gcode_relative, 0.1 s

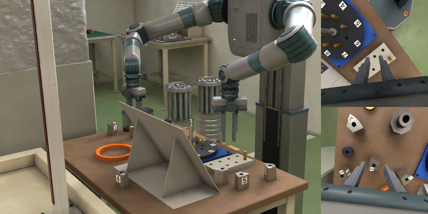R 559 -262 80, 0 0 -100, -9 100 0, 60. L 405 212 100, 1 -1 -100, -85 52 -1, 29. Base. Camera 1532 1497 725, -51 -81 -28, -84 54 -3

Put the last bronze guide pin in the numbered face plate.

T1 G91 G1 X0.0 Y0.3 Z0.1
T2 G91 G1 X-7.4 Y11.3 Z-5.4
